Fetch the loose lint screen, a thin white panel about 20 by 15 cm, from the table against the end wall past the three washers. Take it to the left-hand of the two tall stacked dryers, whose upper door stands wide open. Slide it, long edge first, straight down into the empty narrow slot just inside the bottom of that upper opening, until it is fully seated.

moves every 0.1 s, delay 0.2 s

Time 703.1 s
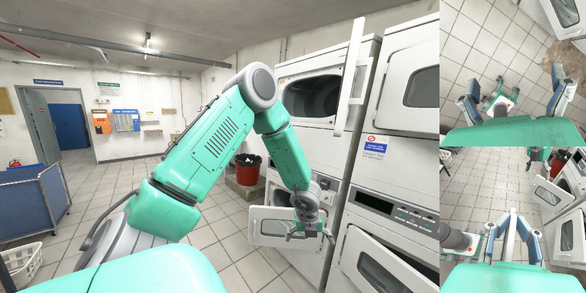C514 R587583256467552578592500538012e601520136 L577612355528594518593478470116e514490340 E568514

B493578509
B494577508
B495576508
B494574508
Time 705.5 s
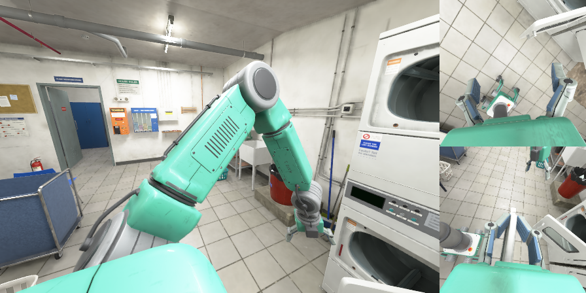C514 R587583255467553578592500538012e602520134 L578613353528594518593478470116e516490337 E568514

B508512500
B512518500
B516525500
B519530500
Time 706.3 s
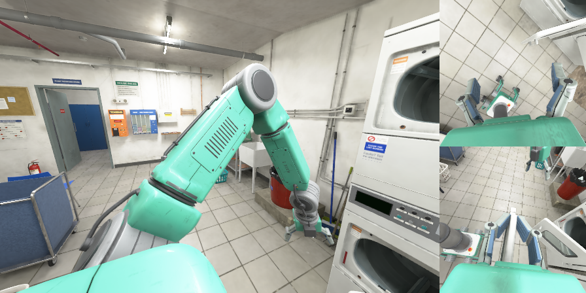C514 R586583257467552578592500538012e601519139 L577613356528594518593478470116e514491342 E568514

B533550500
B536553500
B538557501
B539560501
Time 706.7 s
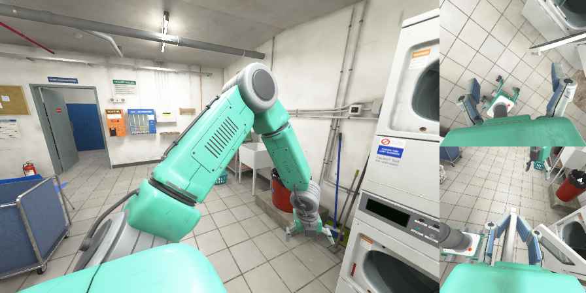C514 R587583257467552579592500538012e601519138 L577612355528594518593478470116e514491341 E568514

B540562500
B542563500
B543564501
B543565501
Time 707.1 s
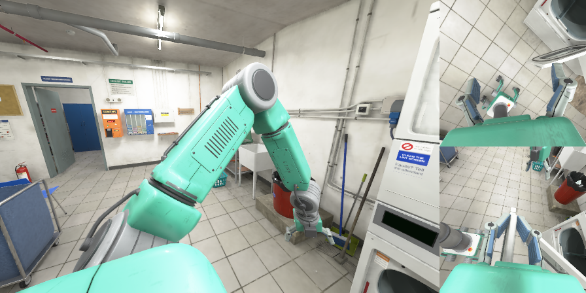C514 R587583257467552578592500538012e601519137 L577613355528594518593478470116e514491341 E568514

B543565501
B543565500
B542564501
B541563501
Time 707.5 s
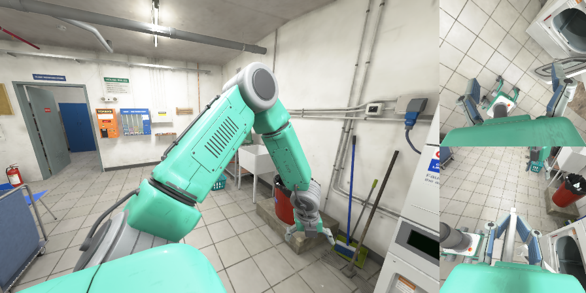C514 R587583256467553578592500538012e601520136 L577613355528594518593478470116e514490339 E568514

B540561501
B539559500
B537556500
B535553500
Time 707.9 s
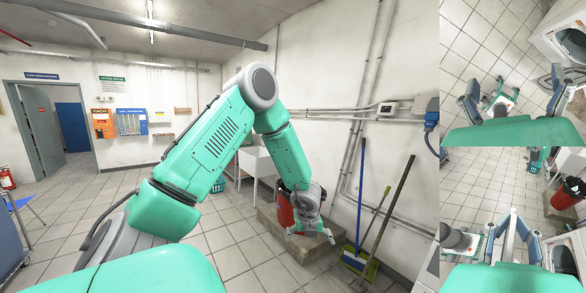C514 R587583256467553578592500538012e601520136 L577613354528594518593478470116e514490339 E568514

B533550501
B531546501
B528542500
B525537500
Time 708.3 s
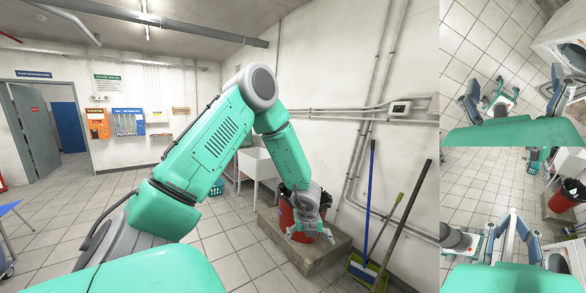C514 R587583256467553578592500538012e601520135 L577613354528594518593478470116e515490338 E568514

B521533500
B518528501
B515523500
B511517500
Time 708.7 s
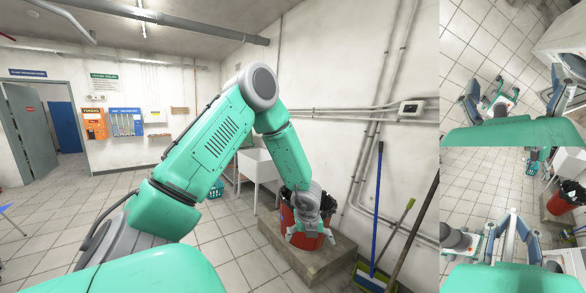C514 R587583255467553578592501538012e601520134 L577613354528594518593478470116e515490337 E568514

B507511500
B504506500
hold
hold
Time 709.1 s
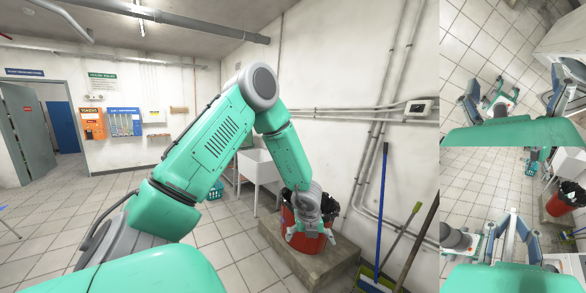C514 R587583255467553578592501539012e601520133 L577613353528594518593478470116e515490337 E568514

hold
hold
hold
hold
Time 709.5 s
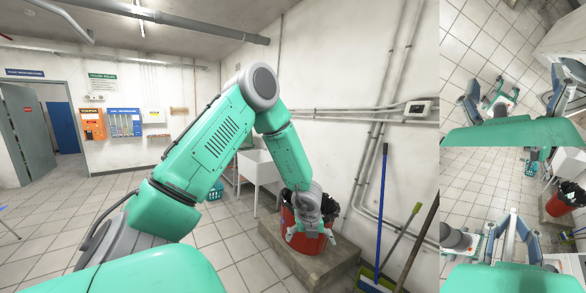C514 R587583255467552579592500538012e602520135 L577612354528594518593478470116e515490338 E568514

E492499
E473496
E443492
E411487
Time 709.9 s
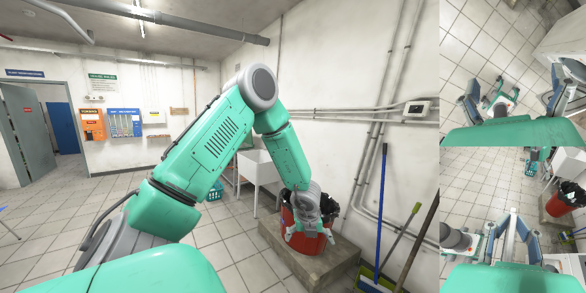C514 R587583256467553578592500539012e602520136 L577613355528594518593478470116e514490339 E568514

E380483
E357480
E341478
E335477
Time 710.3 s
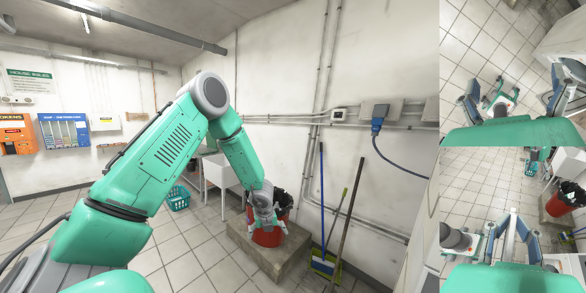C512 R574584281445553565577500564012e624521171 L535614372521594525598478499116e480491339 E551511

E338477
E351479
E373482
E402486
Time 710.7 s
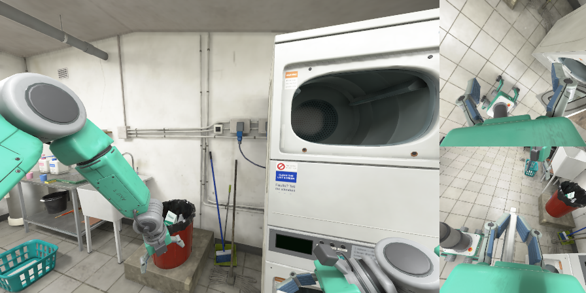C506 R524586317417553517521500598012e631523261 L437616365501594533577478560116e414493304 E512506

E437491
hold
hold
hold
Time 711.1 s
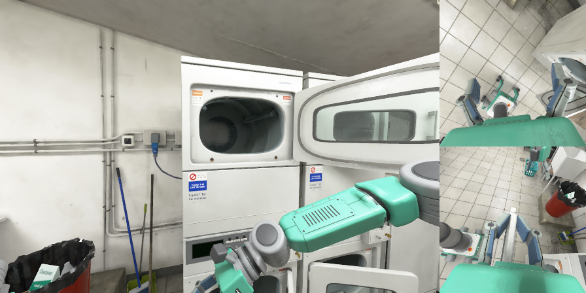C503 R480588319418553478474500597012e602524318 L382617323486594530542478588116e388495259 E486502

hold
hold
hold
R503493499
R506486498501499500500
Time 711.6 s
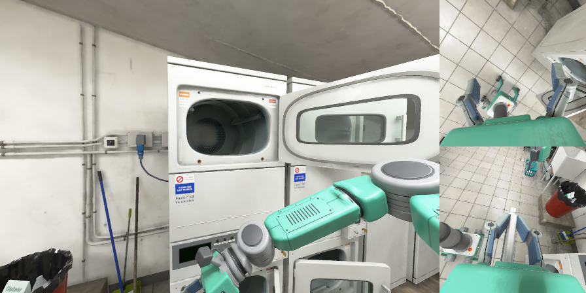C502 R476588318419553474470500595012e597524322 L377617317485594529538478590116e387495254 E483502

R511473498502499501500
R514462497503498501500
R518453497504498501500
R519449497504497501500
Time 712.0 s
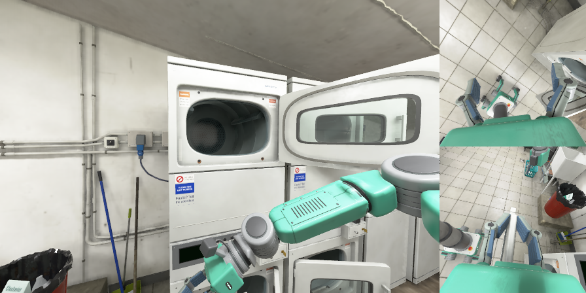C502 R479581318419552474469499595012e600521320 L377617317485594529538478590116e387495253 E483502

R520447498504497501500e523485480
R519447498503497501500
R519447498504497502500
R519447497504497502500
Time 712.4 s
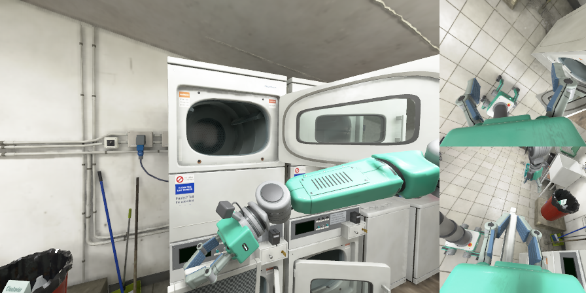C502 R487561317419553474466493594012e609513311 L377618317485594529538478590116e387495254 E483502

R520447497504498501500
R520447497503498501500e514493483
R519448497504497501500e511496486
R519448497504497501500
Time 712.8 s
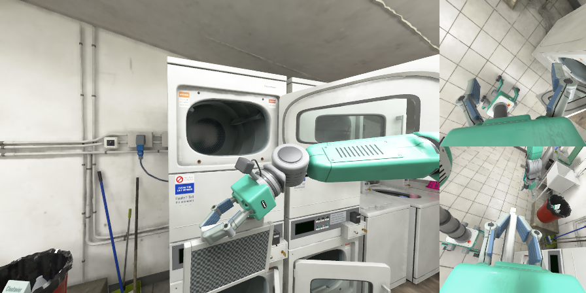C502 R494540317419553474463487592012e617507302 L377618317485594529538478590116e387495254 E483502

R519447497504497501500
R518447497504497502500
R518447497504497502500
R519447497503497501500e500493493
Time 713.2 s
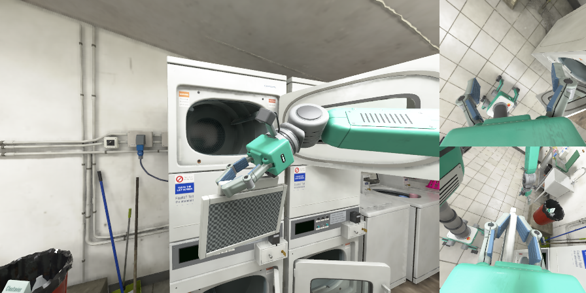C502 R502518316419553474459482590012e622504295 L377617318485594529538478590116e386495254 E483502

R519447497503498501500
R518449497504498501500
R516452497504498501500
R514457496503497501500
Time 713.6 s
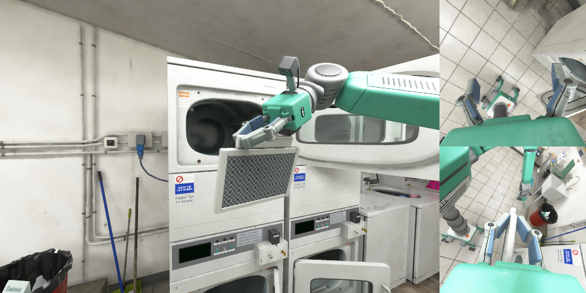C502 R510497316419552474457477587012e623501290 L377617318484594529538478590116e386495254 E483502

R511468497502498501500
R507479498502499501500
R503490499
hold
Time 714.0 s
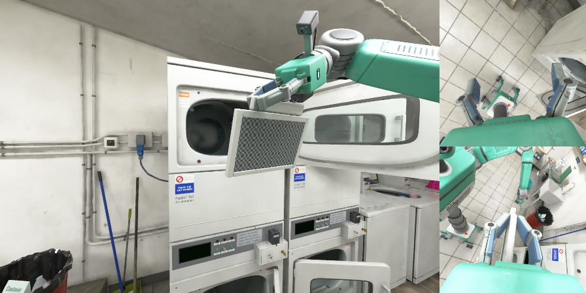C502 R516482315419552473455473585012e620496288 L377617318484594529538478590116e386495254 E483502

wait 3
R499498498
hold
hold
R499499498
hold
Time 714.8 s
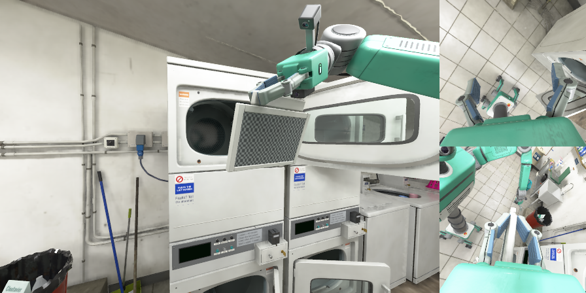C502 R516481315419552474455472585012e620496287 L377617318484594529538478590116e386495254 E483502

hold
B502500499
B508500498
B518500495
B529500492
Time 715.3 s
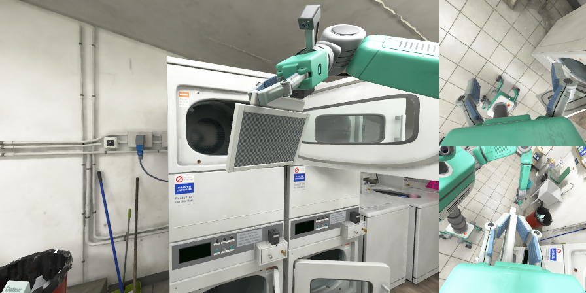C502 R516481315419552474455472585012e620496287 L377617318484594530538478590116e386495254 E483502

B538501489
B546501487
B554501485
B561501483
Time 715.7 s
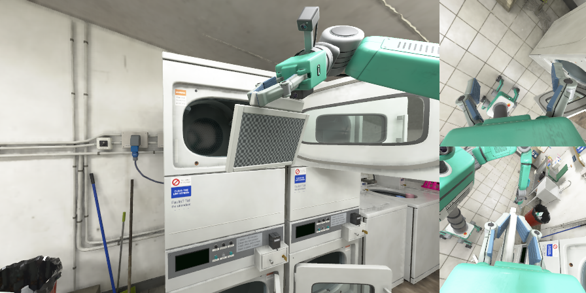C502 R516481316419552474455472585012e620496286 L377617318484594530538478590116e386496252 E483502

B566501481
B569501480
B572501480
B574501479
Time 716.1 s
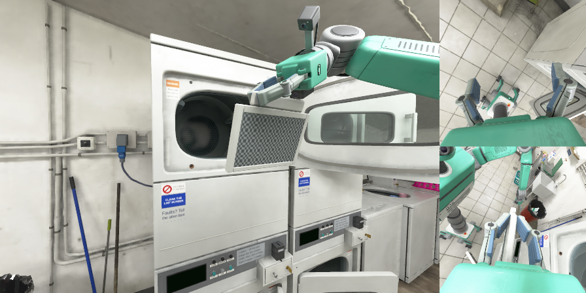C502 R516481315419552474455472585012e621496285 L377617318485594530538478590116e387495250 E483502

B573501479
B571501480
B568501481
R502498496 B565501482
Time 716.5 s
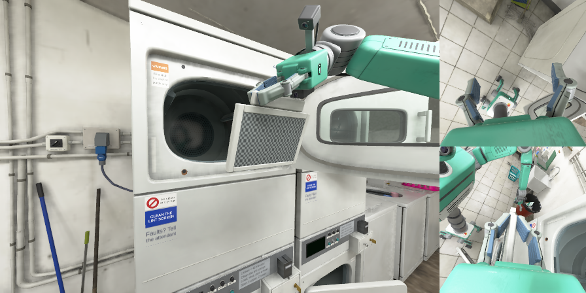C502 R516481315419552474455472585012e621496284 L377617318485594529538478590116e388495249 E483502

B559501483
B552501485
B544501487
B535501490
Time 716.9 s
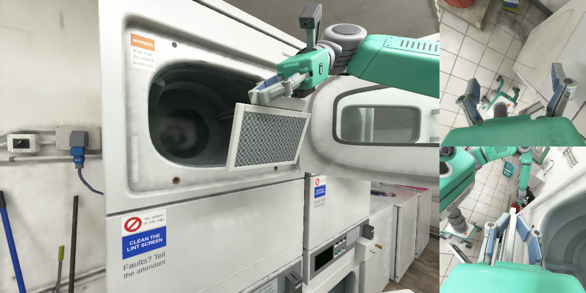C502 R516481315419552474455472585012e621496284 L377617317485594529538478590116e388495250 E483502

B526500493
B516500496
hold
hold
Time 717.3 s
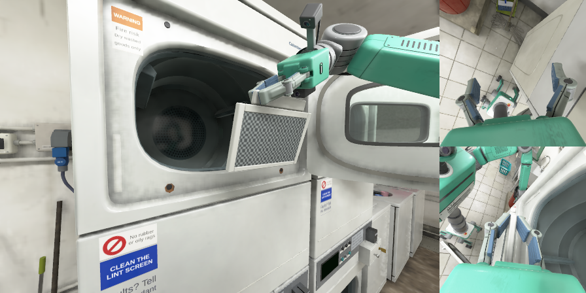C502 R516481315419552474455472585012e621496285 L377617317485594529538478590116e387495252 E483502

hold
hold
hold
hold
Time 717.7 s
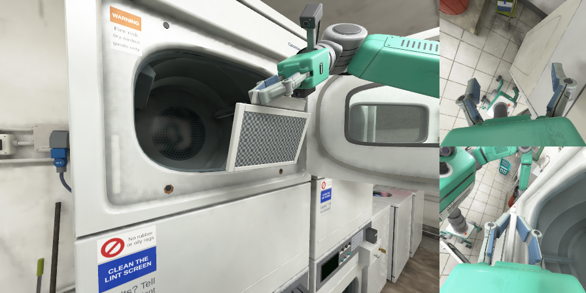C502 R516481315419552474455472585012e620496287 L377617318484594530538478590116e386495254 E483502

hold
hold
R500498497
R497498500
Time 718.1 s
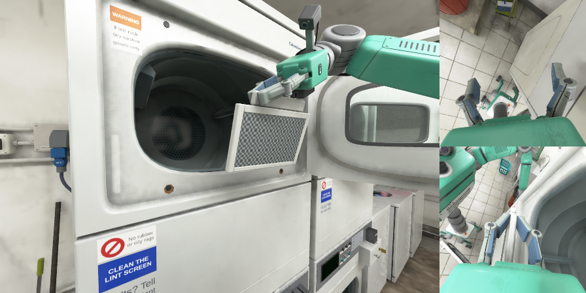C502 R516481315419552474455472585012e620496287 L377617318485594529538478590116e386495254 E483502

R494499503
R488499507
R482499511
R476499514500499500500
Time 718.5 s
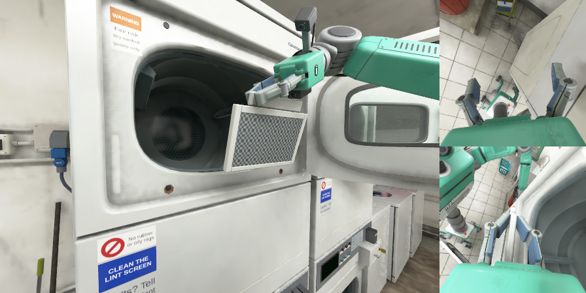C502 R515481316419552474455472585012e619495288 L377617318484594529538478590116e386495254 E483502

R473499516
R475498515
R479498512
R486498508
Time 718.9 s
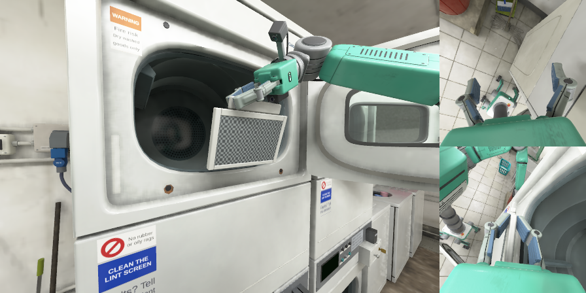C502 R505481323419552472454473584012e611492292 L377617318484594529538478590116e386495254 E483502

R492499504
R497498501
hold
hold
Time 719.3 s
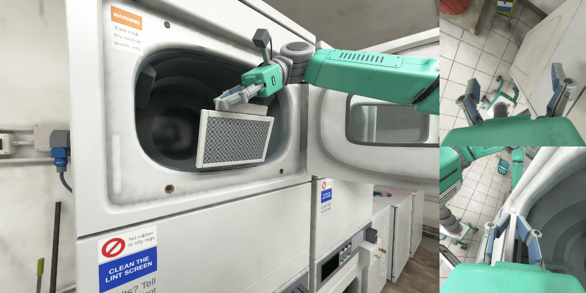C502 R500481327419552473454472584012e605491295 L377617318485594529538478590116e387495254 E483502

hold
hold
hold
R501498497
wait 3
R501499501500499500500
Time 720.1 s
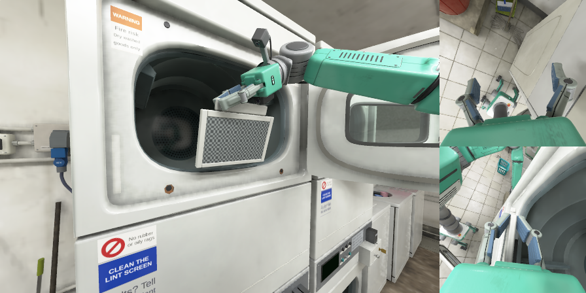C502 R500481327419552473454472584012e604491295 L377617318485594529538478590116e387495254 E483502

R501500505
R501502512
R502503518
R502504523
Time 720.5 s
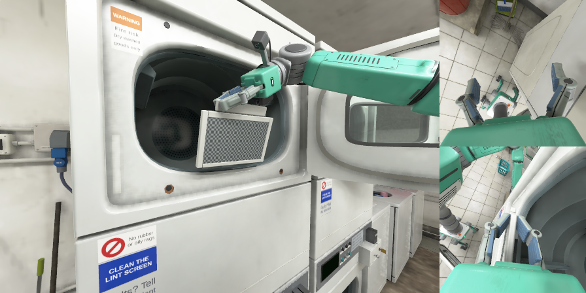C502 R500481328419552472453473584012e604491295 L377617318485594529538478590116e387495254 E483502

R502504524e487508516
R501504522
R501504518500500500500
R500504512499500499500
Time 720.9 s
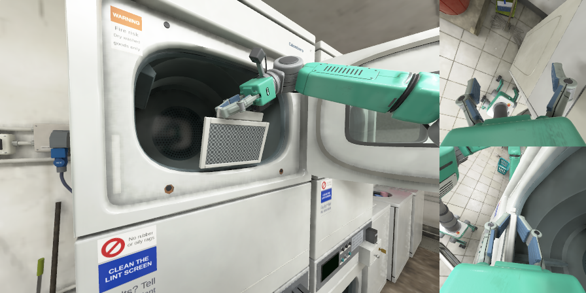C502 R501483338419552472453473584012e600493300 L377617318485594529538478590116e387495254 E483502

R499504507
R498504503498500499500
R498504502498500499500
R498505502498500498500
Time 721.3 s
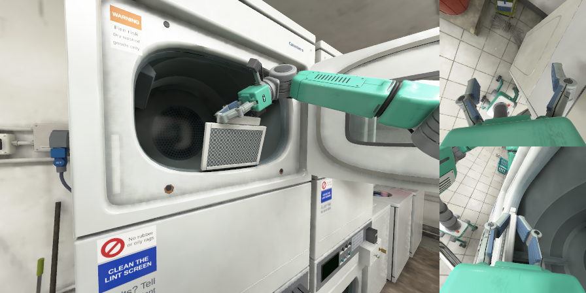C502 R501486343420552471453474584012e597494303 L377617317484594529538478590116e387495253 E483502

R498505503498500498500
R498506502497500498500
R498505502
R498504500498500499500
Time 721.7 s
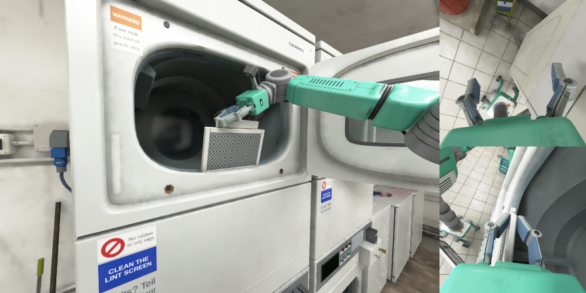C502 R500488345421553469452478585012e595495304 L377617317484594529538478590116e387495254 E483502

R498503500
R499501499
hold
hold
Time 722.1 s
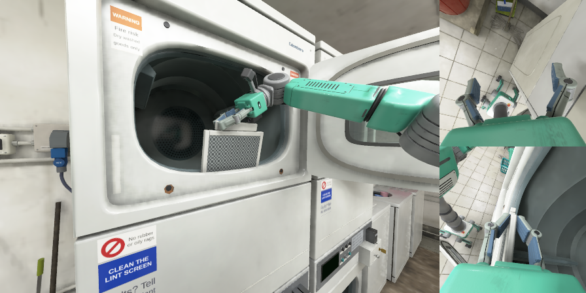C502 R499490346422553468452481586012e594495305 L377617317484594529538478590116e387495254 E483502

R499501499499500500500
R498502501497500499500
R495504504494500497500
R494506507492500496500
R493510507492500496500
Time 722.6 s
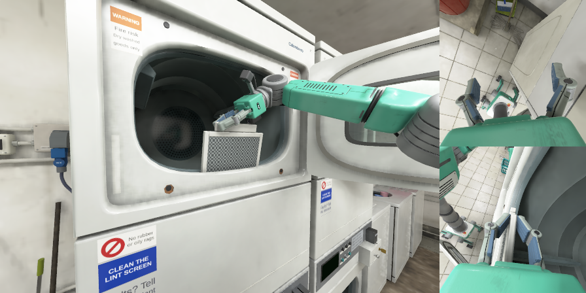C502 R499490347422553467452483586012e593496306 L377617318484594529538478590116e386495254 E483502

R493512507492500496500
R494515505494500497500
R496517503495500498500
R497520501
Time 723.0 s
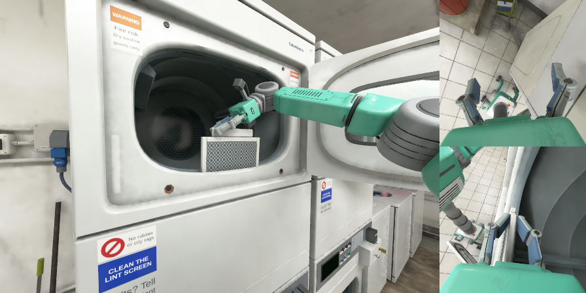C502 R497494350426554461451496587012e587497309 L377617317484594529538478590116e387495254 E483502

R499522500
R499524499499500500500
R499525499
R499525498e508512507
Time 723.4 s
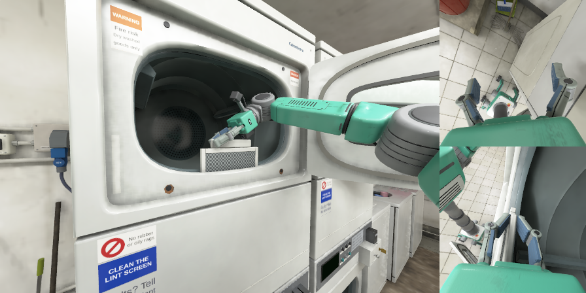C502 R496502351426554459451500587012e587499311 L377617317485594529538478590116e387495254 E483502

R499524498
R500520498
R500516498
R499511498
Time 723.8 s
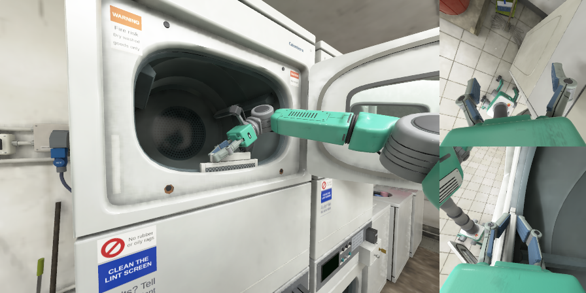C502 R496512351427554458451500587012e591503312 L377617317485594529538478590116e387495253 E483502

R499507498
hold
hold
hold
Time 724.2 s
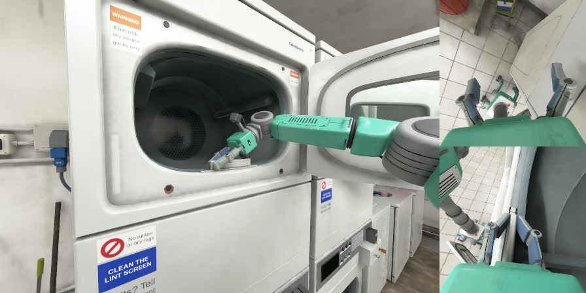C502 R496516351427554458451500587012e593504313 L377617317484594529538478590116e387495253 E483502

R499499498500500500515
hold
hold
hold
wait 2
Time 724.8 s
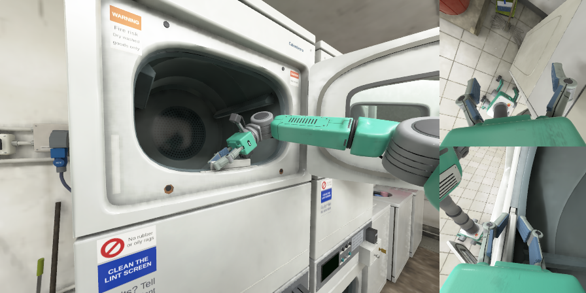C502 R496517351427554458451500587027e593504313 L377617317484594529538478590116e387495253 E483502

hold
R501496498
R501492499
R501486500500501501500
R503482500500501501485
